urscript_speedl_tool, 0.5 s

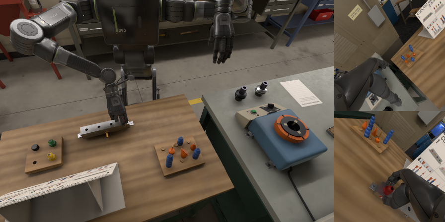R -178 741 533, -1 100 0, 41 0 -91, 35, tips 15 22 124, 24 71 125, 6 71 126, -10 40 66, -22 39 59. L 211 416 648, 0 100 0, -7 0 100, 96, tips 15 12 123, 21 -106 124, 4 -106 125, -13 -107 122, -28 -104 102. Base. Camera 1640, 4 78 62, 100 -6 0

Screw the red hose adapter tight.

speedl(in_tool([-0.003, 0.001, 0.001, 0.00, -0.01, -0.39]), a=5) # right
rq_move(163) # right
set_thumb([0.000, 0.000, 0.000]) # right
set_index([0.000, 0.000, 0.000]) # right
set_middle([0.000, 0.000, 0.000]) # right
set_ring([0.000, 0.000, 0.000]) # right
set_little([0.000, 0.000, 0.000]) # right
speedl(in_tool([-0.001, 0.000, -0.001, 0.00, 0.00, 0.00]), a=5) # left
rq_move(0) # left
set_thumb([0.000, 0.000, 0.000]) # left
set_index([0.000, 0.000, 0.000]) # left
set_middle([0.000, 0.000, 0.000]) # left
set_ring([0.000, 0.000, 0.000]) # left
set_little([0.000, 0.000, 0.000]) # left
set_base([0.000, 0.000, 0.000])
